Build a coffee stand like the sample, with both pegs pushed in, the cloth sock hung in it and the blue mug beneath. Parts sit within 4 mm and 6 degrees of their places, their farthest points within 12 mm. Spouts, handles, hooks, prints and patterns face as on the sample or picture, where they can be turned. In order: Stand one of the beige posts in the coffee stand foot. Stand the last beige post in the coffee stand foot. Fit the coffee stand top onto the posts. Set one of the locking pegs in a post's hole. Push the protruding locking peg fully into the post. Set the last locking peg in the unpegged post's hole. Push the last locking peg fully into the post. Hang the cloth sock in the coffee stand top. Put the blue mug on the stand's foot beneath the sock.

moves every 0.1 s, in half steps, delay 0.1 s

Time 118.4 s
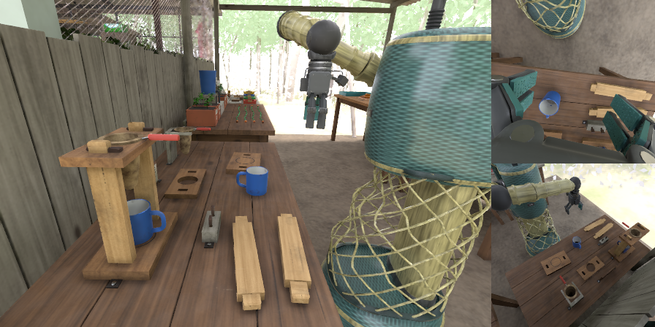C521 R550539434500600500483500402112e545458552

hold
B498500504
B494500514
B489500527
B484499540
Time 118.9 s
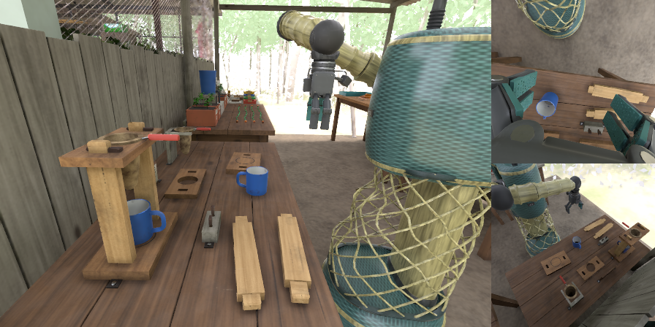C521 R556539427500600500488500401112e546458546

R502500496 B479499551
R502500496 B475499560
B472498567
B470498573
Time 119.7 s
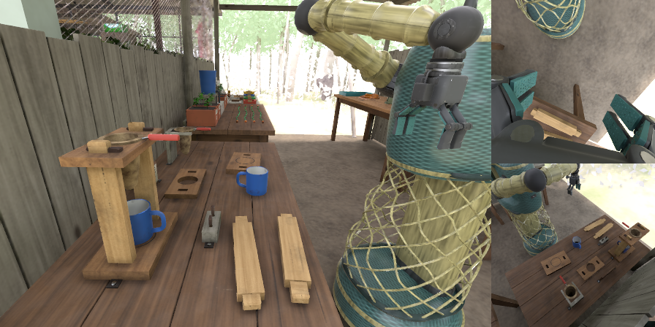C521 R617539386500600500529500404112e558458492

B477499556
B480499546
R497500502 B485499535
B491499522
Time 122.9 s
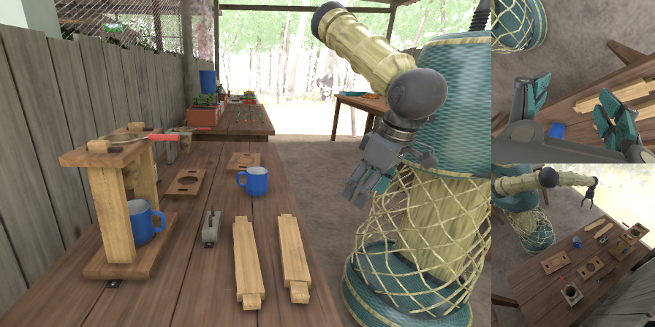C521 R563568377493596529415509449081e565468472

R435532497503534508500
R434532495505534506500
R434532495505534506500e505532476
R434534495503534508500e505532476
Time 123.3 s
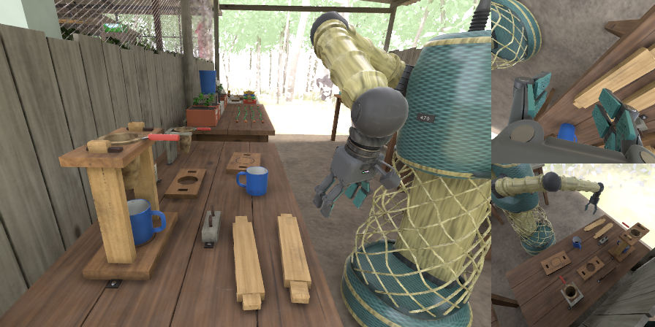C521 R550574376497594533405507470081e565475468

R434534495504534509500e503542478
R432536496504534509500
R432536496503532508500
R442532496502526506500
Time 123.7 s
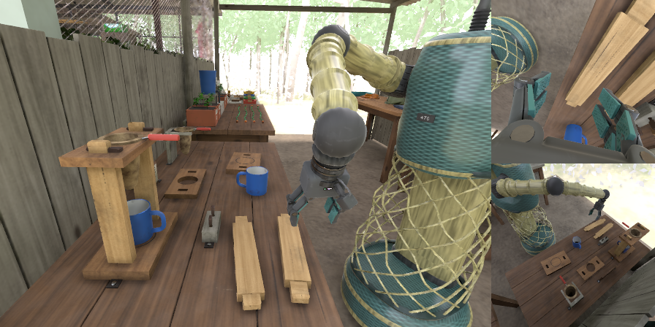C521 R535582375501593536400502496081e565486463

R455526497504520505500
R476514498502510503500
R493504500500502503500
hold
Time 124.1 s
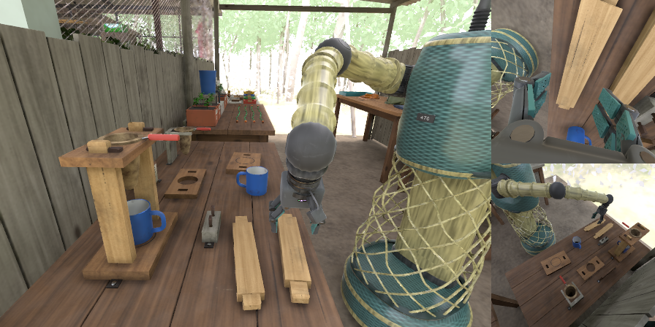C521 R529585375503593537400500506081e566492460

hold
R500520497
R500538497
R502550499
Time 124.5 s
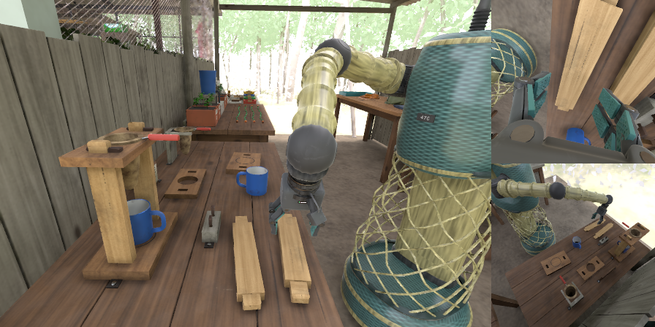C521 R529590375502593537400500505081e566495459

R502548499
R503544500
R500536500
R500520500
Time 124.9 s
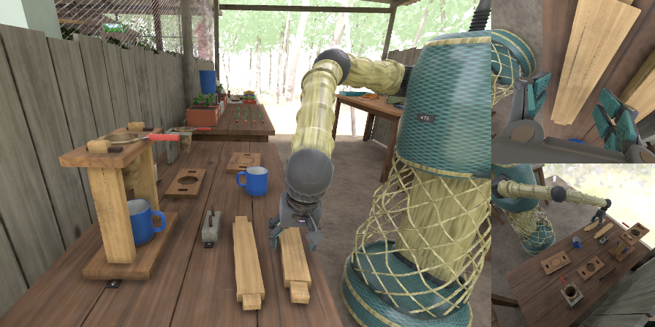C521 R529599375502593537400500505081e566501458

R500506500
hold
R500498500500500500463
hold
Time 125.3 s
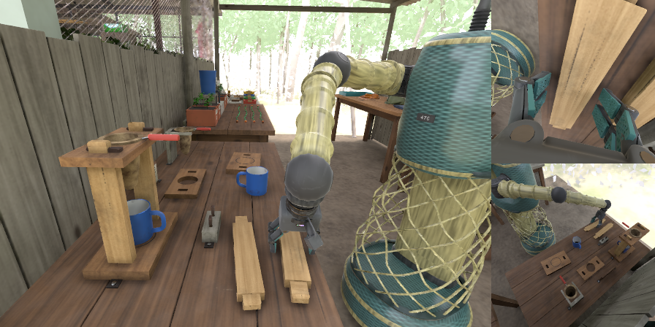C521 R529600375502593537400500505080e566502458

hold
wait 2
R500500500
R500496500
R500476500
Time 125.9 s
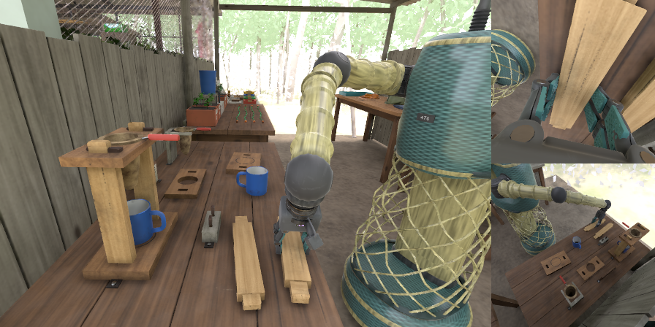C521 R529600375502593537400500505053e566502458

R500450500
R501438502
R501444502
R500468500500500500500
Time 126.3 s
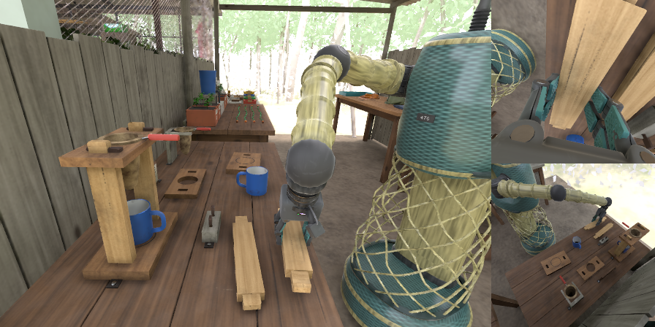C521 R529589375502593537400500505053e565494460

hold
hold
R499490521500508507500e495468514
R496480544502516516500e488444534
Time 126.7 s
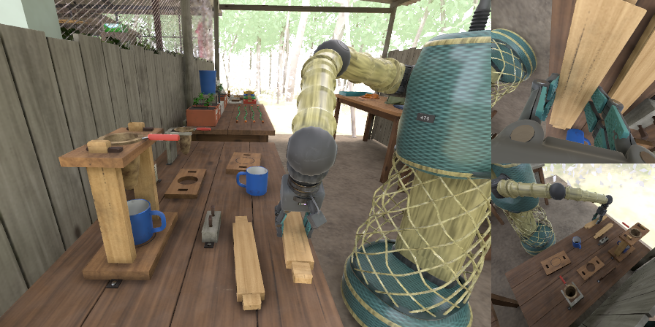C521 R529588375502593537400499506053e565491461

R495472556501522522500e484436542
R494474558503524523500
R491476554502526526500
R493476553502528526500
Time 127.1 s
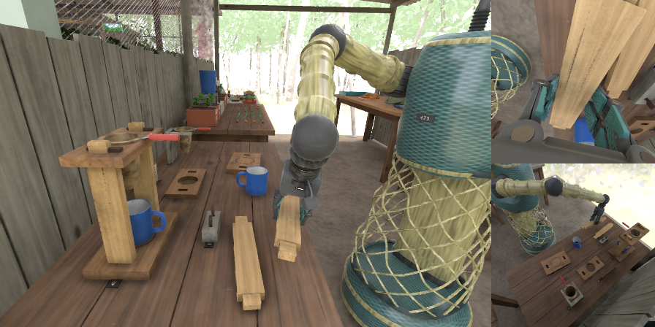C521 R527582387492592539404482523053e563477470

R493476553502528526500
R492476552505526526500
R492478549505526526500
R492478549502526526500
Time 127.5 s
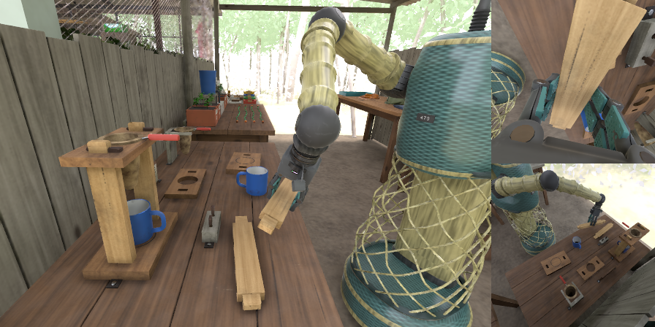C521 R525577400481588544418461543053e564466475

R492476552502526526500
R491476554504528525500
R493478553505528526500
R491478554503526528500e521456501
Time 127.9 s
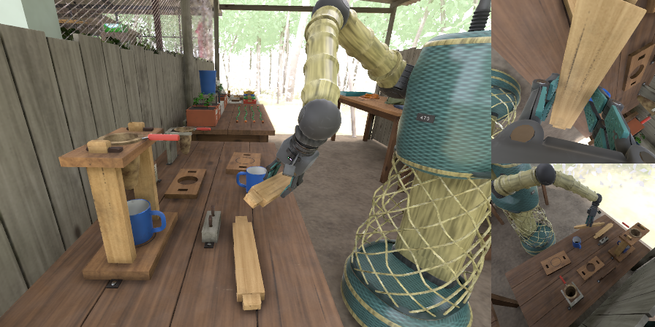C521 R523573412474583550438446557053e567457478

R491476557502526526500
R492474559502526526500
R491478564505526526500
R489478568505528526500
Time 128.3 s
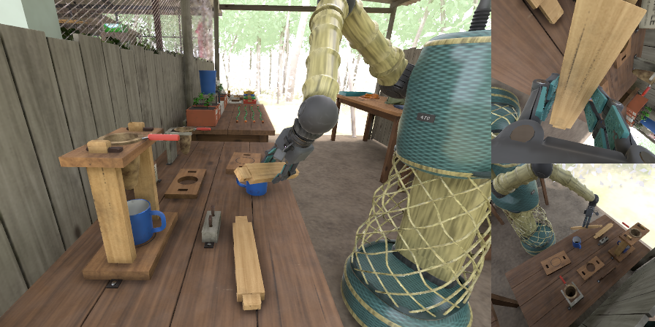C521 R521568423469577556460436566053e571448479

R489476571502528526500
R489476578502526526500
R488478587504526525500
R486478594505526526500
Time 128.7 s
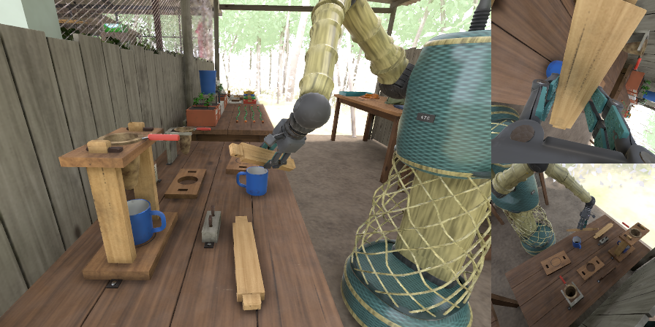C521 R518563443466568565491429570053e573440484

R484478598503528528500
R484476601503528528500
R483476603504526525500e514472522
R482478602504526525500e513474520
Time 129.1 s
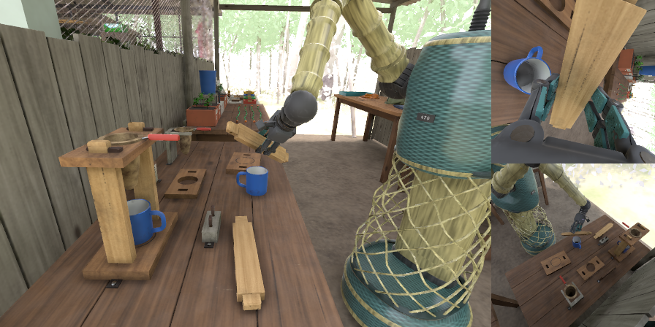C521 R514559465467560573520429568053e576433490

R482478599503528528500e507480522
R481476597503528528500e504482522
R480480596504526525500
R480480593504526525500
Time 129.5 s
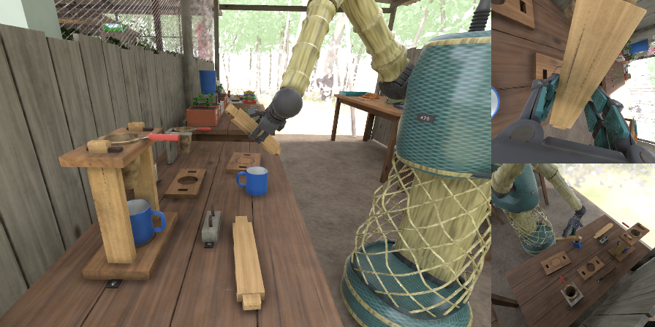C521 R511555484471554579544434561053e577429495

R481482587503528528500
R483484581503528528500
R486488571505526526500
R487492565505526526500
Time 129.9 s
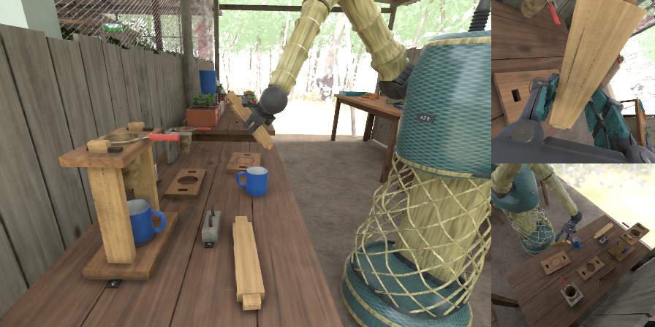C521 R507551503478548585568444548053e576428498

R489496558502526526500
R490498553502526526500
R490498550503526528500
R492500546503526528500
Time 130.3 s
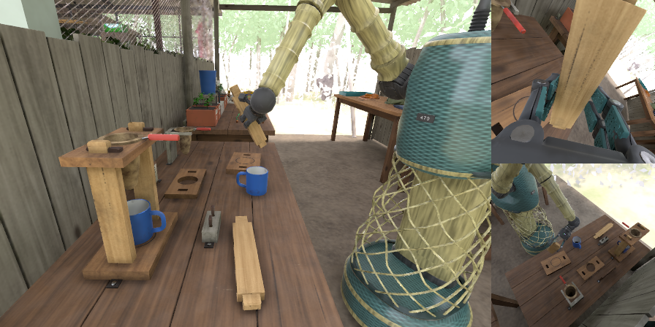C521 R504551516487542590586459532053e574430499

R494502542502526526500
R494504542502526526500
R496508541504526525500
R495510539504526525500
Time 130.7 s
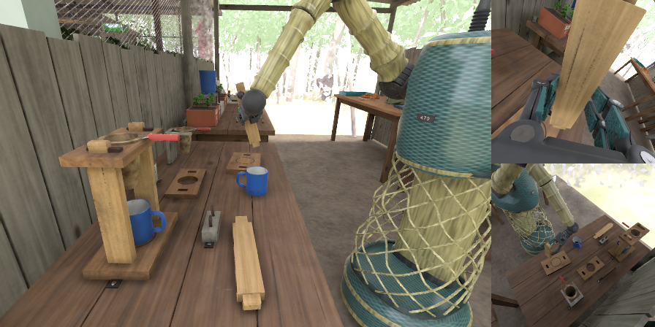C521 R502552527499539592597479510053e571434500

R495516539502526526500
R495524536502526526500
R496534528503520520500
R498540517502512513500
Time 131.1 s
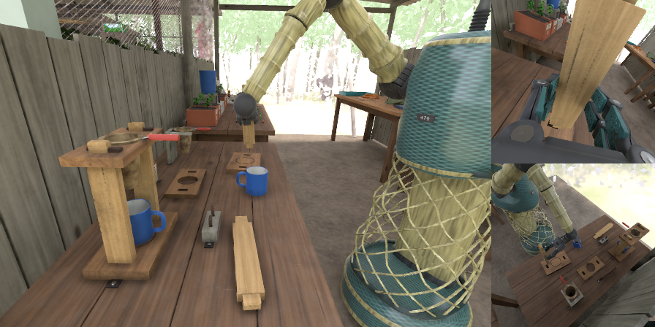C521 R501558535509538592600497491053e566440500

R500526507
R501508502
hold
hold
